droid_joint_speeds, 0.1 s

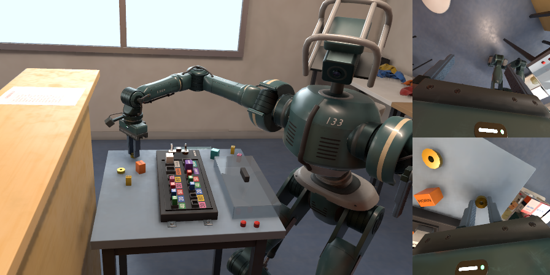R joints 119 78 -123 87 -84 85 3, 425 -514 26, 0 0 -100, 6 -100 0, 25. L joints -11 126 26 91 126 -99 16, 392 408 261, 0 0 -100, 0 -100 0, 110. Torso joints 253. Base. Camera 1020 497 620, -62 -66 -41, -75 66 6

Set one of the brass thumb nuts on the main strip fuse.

[0.29, 0.12, 0.22, 0.21, -0.04, 0.49, 0.13, 1.00, 0.00, 0.00, 0.00, 0.00, 0.00, 0.00, 0.00, 0.00, 0.000, 0.000, 0.000, 0.00]
